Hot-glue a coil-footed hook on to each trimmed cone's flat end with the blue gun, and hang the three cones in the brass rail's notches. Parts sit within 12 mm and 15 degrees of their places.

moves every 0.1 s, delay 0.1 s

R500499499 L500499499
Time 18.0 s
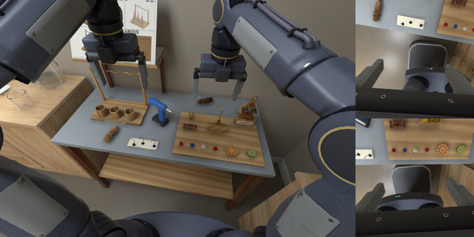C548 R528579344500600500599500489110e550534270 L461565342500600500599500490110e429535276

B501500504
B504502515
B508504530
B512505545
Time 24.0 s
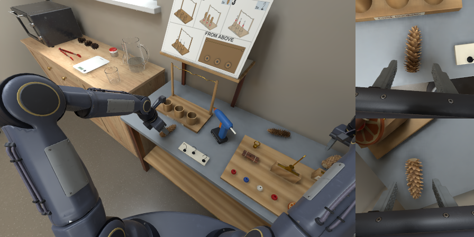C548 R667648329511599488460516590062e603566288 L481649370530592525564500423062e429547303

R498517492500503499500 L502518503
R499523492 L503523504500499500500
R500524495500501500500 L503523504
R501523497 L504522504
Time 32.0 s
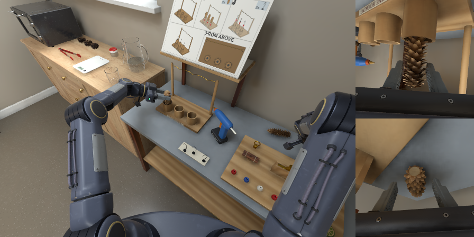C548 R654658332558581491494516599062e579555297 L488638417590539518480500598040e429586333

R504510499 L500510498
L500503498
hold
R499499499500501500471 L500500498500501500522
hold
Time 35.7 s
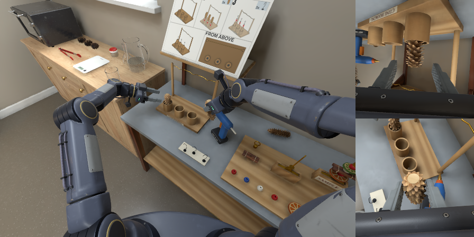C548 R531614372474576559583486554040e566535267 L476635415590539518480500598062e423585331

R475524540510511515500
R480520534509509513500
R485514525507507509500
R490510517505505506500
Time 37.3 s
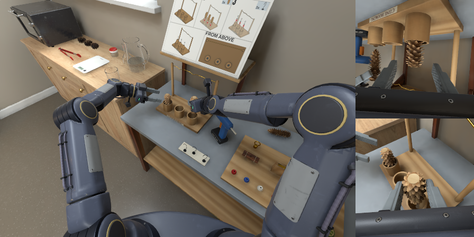C548 R519625391470558576593500536040e561543289 L476635415590539518480500598062e423585331

R500522499
R500529499
R500528499
R500524499
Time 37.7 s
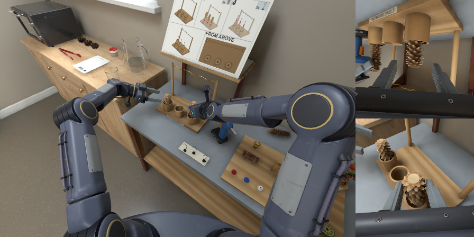C548 R519635391470558576593500536040e562547294 L476635415590539518480500598062e423585331

R500519499500499500522
R501510499
hold
hold
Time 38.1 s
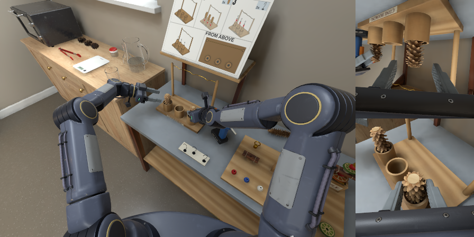C548 R519641391470558576593500537045e564551299 L476635415590539518480500598062e423584330

R500499499
hold
hold
hold
R505490488 L500495493506505501470
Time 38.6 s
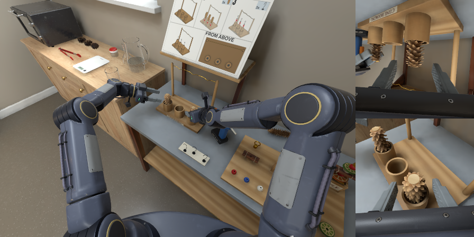C548 R519641391470558576593500537062e564551299 L476635415590539518480500598062e423585331

R510479477 L500491487512511502500
R517470471500499499500 L499487481517516502500
R524469472498496497500 L499487479519519503500
R534468475496491494500 L499487479520521503500
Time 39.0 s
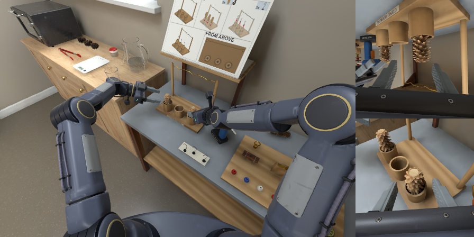C548 R522634384470558576593499538062e567545290 L476632410592538511494484599059e421583330

R543467478494487491500 L499486479521521503500
R550470482493486489500 L499488478521521503500
R555476484492486488500e524500470 L500488477521521503500
R558488488493486488500e516503484 L503490476520521503500
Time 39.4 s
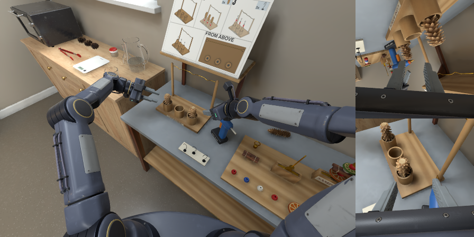C548 R539621374466567566585492552062e582541272 L475627402591541495525455586032e421581329

R560500493494486489500 L506492475520521503500
R561511499494488490500 L510494474520520503500
R561519502494489491500 L513496472521521503500
R559523503495490491500 L515497470521521503500
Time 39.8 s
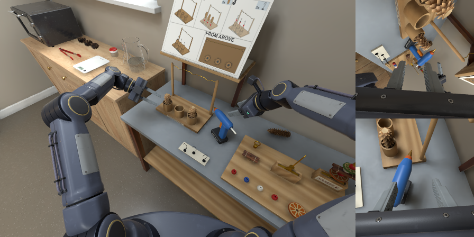C548 R564620371466579551571485569062e589544268 L477624391586548482549435557032e422576326

R558525503496490491500 L518499469521521503500
R557525501496490491500 L521501469521521503500
R559524499496491491500 L523503468521521503500
R558522498496491491500 L524504468520521503500
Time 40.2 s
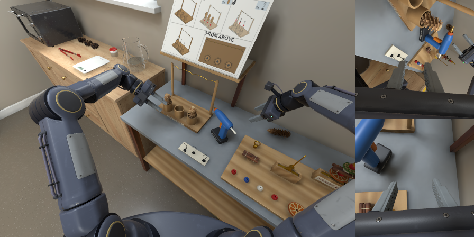C548 R589630372470586540557483580062e597551275 L485624379576559473564425517032e423566321

R558521496495490491500 L525505468520520503500
R559521495495490490500 L526506469521520503500
R558520493496491491500 L525507470521521503500
R553517492496491492500 L524509471520521503500
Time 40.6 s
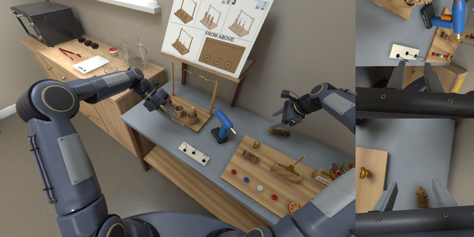C548 R615640370476592530542482589062e604562282 L495626365565570472565429473032e426558314

R548515493496492492500 L526512471521521503500
R534511495497494494500 L526513473521520503500
R523507496498496496500 L526514474521520503500
R510502498 L526515475520520503500
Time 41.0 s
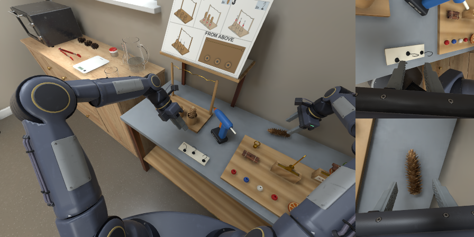C548 R635647367482596522529484594062e608572287 L507631353554581477553446434032e430552310

L527517474521521503500
R499499500 L527517475521521503500
L527516475521520502500
L525515477519518502500
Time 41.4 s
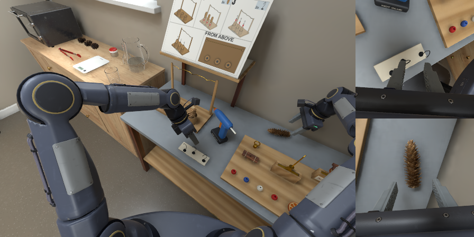C548 R638648367484596521528484595062e609573288 L518639342545589488530473409032e436549308

L521513481516516502500
L516509486512512502500
L510506490508507501500
L504502494504504500500
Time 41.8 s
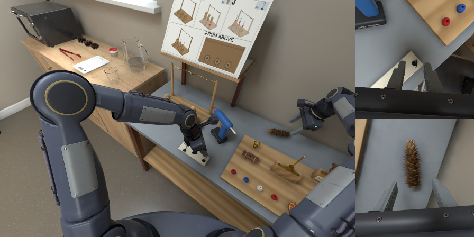C548 R638648367484596521528484595062e609573288 L528645334541591500507496400032e445547307

hold
hold
hold
hold
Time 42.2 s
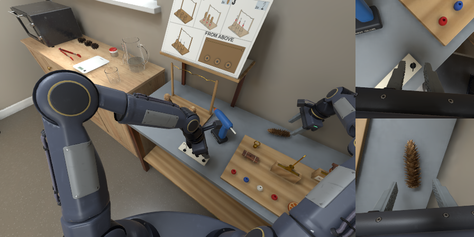C548 R638648367484596521528484595062e609573288 L529645333541591501504500400032e446547306

hold
R498498499 L499500500
R497498499
L498500500
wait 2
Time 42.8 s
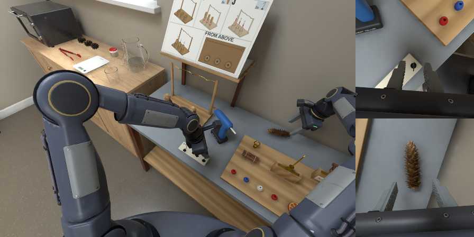C548 R637648367484596521528484595062e609573288 L529646333541591501504500400032e446547306

hold
R498509500 L501508499
R497518502 L502516499
R497524503500500499500 L503521499
R496522502 L503520500
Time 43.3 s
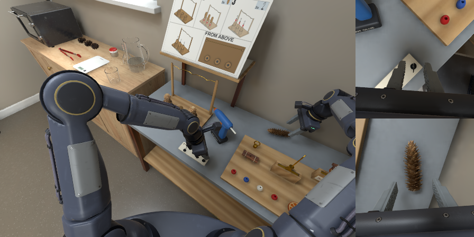C548 R637652367484596521528484595062e609575289 L529649333541591501504500400032e448548308

R496521502 L502518499
R497518502 L501515499
R498511500 L500509499
hold
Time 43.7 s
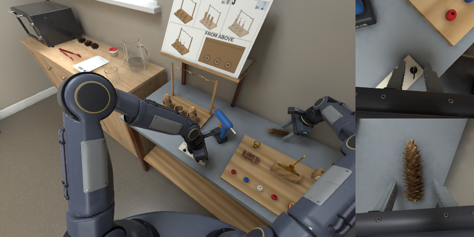C548 R636661369484597521527484595062e610578291 L531657333541591501504500400032e452551312

hold
R499498499500500500471 L499499499501500500468
hold
hold
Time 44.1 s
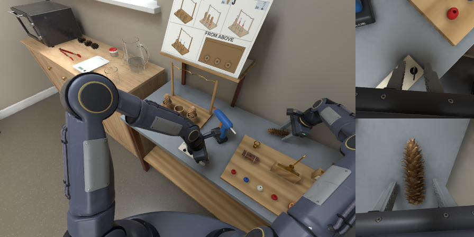C548 R636663368484597521528484595062e610578291 L531658333541591502504500400032e452551312

hold
hold
hold
hold
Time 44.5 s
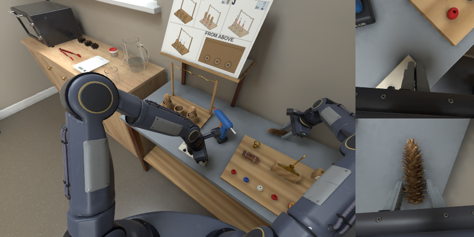C548 R636662368484597521528484595040e610578291 L531658333541591502504501400002e452551312

hold
R499483500500500500490 L499484499
R496467499500500499500 L498469500
R484458498501499497500 L493460502500499500500
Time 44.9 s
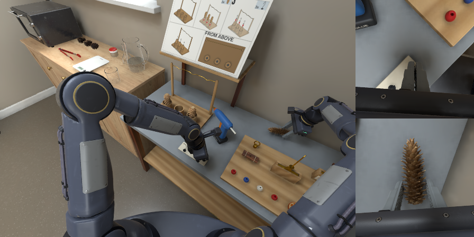C548 R635658369484597521528484595040e610578291 L530654333541591502504501400002e451550311

R469461497500498495500 L485460505
R457462496500497492500 L468467511
R452467495500497491500 L454481516
R448468495500497491500 L447486518
